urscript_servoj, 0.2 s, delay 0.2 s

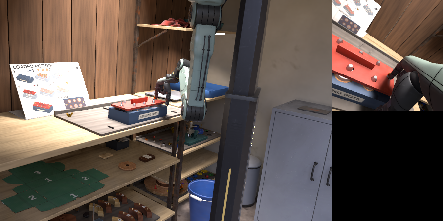R joints 65 -2 126 22 -83 -26, 359 -367 117, 12 -8 -99, 83 -54 14, 57, tips 20 5 149, 17 109 149, 8 52 89, -13 48 79. Torso joints 703. Base. Camera -224 1354 528, 29 -92 -25, -94 -32 8
servoj([1.1285, -0.0361, 2.1926, 0.3771, -1.4536, -0.4589])
rq_move(129)
set_thumb([0.020, 0.005, 0.149])
set_index([0.017, 0.109, 0.149])
set_middle([0.008, 0.052, 0.089])
set_ring([-0.013, 0.048, 0.079])
set_torso([0.703])
set_base([0.000, 0.000, 0.0000])

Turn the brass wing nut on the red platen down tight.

servoj([1.0893, 0.0401, 2.1039, 0.3618, -1.4380, -0.4389])
rq_move(133)
set_index([0.021, 0.106, 0.150])
set_base([0.000, 0.000, 0.0010])
